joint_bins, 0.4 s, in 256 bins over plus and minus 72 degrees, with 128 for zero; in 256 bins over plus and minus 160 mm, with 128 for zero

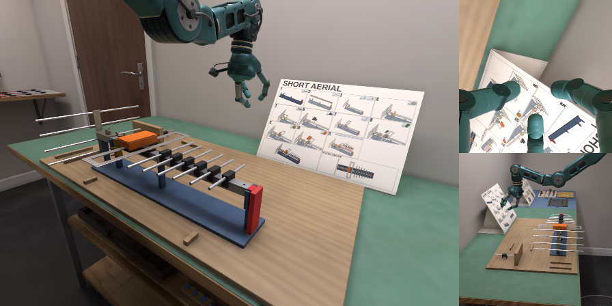R joints 1 45 63 2 -114 3, 679 -5 208, 57 -2 -82, 82 -6 57, 38, tips 0 -27 152, 24 14 153, -24 14 152. Torso joints 768. Base. Camera 19 -361 315, 77 51 -38, 56 -82 5

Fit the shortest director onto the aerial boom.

121 141 107 164 128 187 66 128 128 128 128 128 128 128 128 128 128 128 128 128
